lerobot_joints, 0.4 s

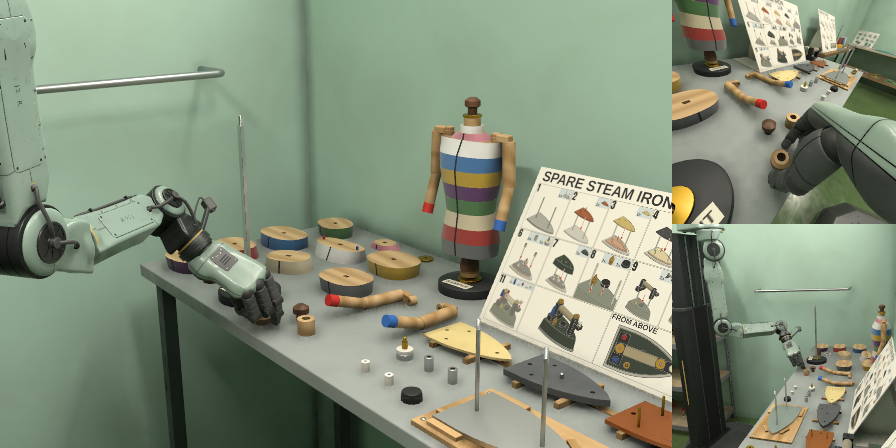R joints -44 -5 93 -42 -79 117, 487 187 19, 35 21 -91, 50 -87 0, 26, tips 20 25 149, 20 87 150, 8 52 90, -13 49 80. Torso joints 712. Base. Camera -5 -1203 598, 41 87 -27, 90 -43 -2
{"j1.pos": -43.7, "j2.pos": -4.6, "j3.pos": 93.2, "j4.pos": -42.2, "j5.pos": -79.1, "j6.pos": 116.9, "grip.pos": 22, "thumb_x.pos": 19.8, "thumb_y.pos": 25.0, "thumb_z.pos": 148.9, "index_x.pos": 19.9, "index_y.pos": 87.3, "index_z.pos": 149.9, "middle_x.pos": 7.9, "middle_y.pos": 52.0, "middle_z.pos": 89.9, "ring_x.pos": -13.5, "ring_y.pos": 48.6, "ring_z.pos": 79.9, "t1.pos": 711.7, "forward.pos": 0.0, "left.pos": 0.0, "turn_left.pos": 0.0}

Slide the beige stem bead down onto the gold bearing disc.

{"j1.pos": -43.6, "j2.pos": -4.5, "j3.pos": 93.1, "j4.pos": -42.2, "j5.pos": -79.1, "j6.pos": 116.9, "grip.pos": 13, "thumb_x.pos": 19.0, "thumb_y.pos": 32.6, "thumb_z.pos": 149.0, "index_x.pos": 20.0, "index_y.pos": 80.4, "index_z.pos": 150.0, "middle_x.pos": 7.8, "middle_y.pos": 52.2, "middle_z.pos": 90.3, "ring_x.pos": -13.5, "ring_y.pos": 48.6, "ring_z.pos": 80.2, "t1.pos": 711.7, "forward.pos": 0.0, "left.pos": 0.0, "turn_left.pos": 0.0}
